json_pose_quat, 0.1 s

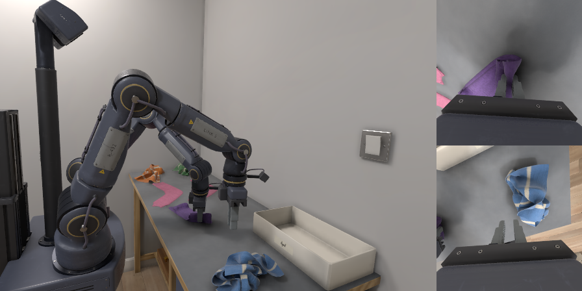R 456 -296 896, 0 0 -100, -26 -96 0, 18. L 479 6 784, 12 24 -96, -44 -85 -27, 11. Base. Camera 94 -906 1231, 44 89 -14, 90 -44 4
{"right": {"position": [0.456, -0.296, 0.896], "rotation": [0.002, -0.991, 0.132, 0.001], "gripper": 0.018}, "left": {"position": [0.479, 0.006, 0.784], "rotation": [0.135, -0.962, 0.235, -0.032], "gripper": 0.011}, "base": [0.000, 0.000, 0.000]}

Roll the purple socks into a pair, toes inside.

{"left": {"position": [0.480, 0.008, 0.794], "rotation": [0.101, -0.969, 0.223, -0.025], "gripper": 0.006}}
